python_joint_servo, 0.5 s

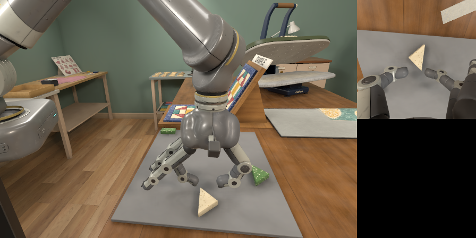R joints -5 43 -47 103 22 62 128, 523 -273 45, -2 1 -100, -91 41 2, 37, tips 0 -31 158, 30 125 157, 0 29 161, -30 125 157. Torso joints 791. Base. Camera 365 -609 340, 26 89 -36, 95 -30 -4
arm.servo_j([-0.083, 0.745, -0.815, 1.805, 0.381, 1.074, 2.234])
arm.gripper.move(0.037)
arm.move_thumb(0.000, -0.031, 0.158)
arm.move_index(0.030, 0.125, 0.157)
arm.move_middle(0.000, 0.029, 0.161)
arm.move_ring(-0.030, 0.125, 0.157)
torso.move(0.791)
base.move(0.000, 0.000, 0.000)

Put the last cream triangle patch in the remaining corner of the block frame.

arm.servo_j([-0.040, 0.764, -0.816, 1.797, 0.398, 1.067, 2.216])
arm.move_index(0.030, 0.124, 0.156)
arm.move_middle(0.000, 0.029, 0.160)
